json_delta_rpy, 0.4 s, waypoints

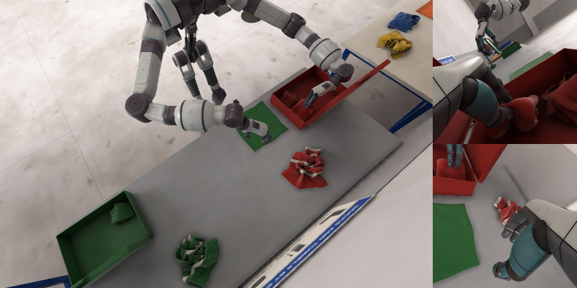R 776 -147 1014, 0 0 -100, 71 70 0, 56, tips 21 20 154, 30 96 154, 6 96 154. L 768 285 914, 0 -47 -88, 1 88 -47, 3, tips 19 -41 153, 32 -64 155, 6 -66 155. Base. Camera 1087 -549 1988, -38 20 -90, 59 80 -7

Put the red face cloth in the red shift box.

{"right": {"position": {"x": -0.2, "y": -0.1, "z": -0.1}, "thumb": {"thumb_x": 0.0, "thumb_y": 0.1, "thumb_z": 0.0}, "index": {"index_x": -0.3, "index_y": 0.1, "index_z": 0.8}, "middle": {"middle_x": 0.1, "middle_y": 0.3, "middle_z": 0.6}}, "left": {"position": {"x": 0.2, "y": 6.1, "z": -1.3}, "rotation": {"roll": 0.1, "pitch": 0.0, "yaw": -0.1}, "grip": 0.00, "thumb": {"thumb_x": 6.4, "thumb_y": -34.2, "thumb_z": -13.2}, "index": {"index_x": -3.7, "index_y": 23.8, "index_z": -11.0}, "middle": {"middle_x": 0.6, "middle_y": 11.4, "middle_z": -5.7}}, "base": {"forward": 0.0, "left": -0.2, "turn_left": 0.0}}
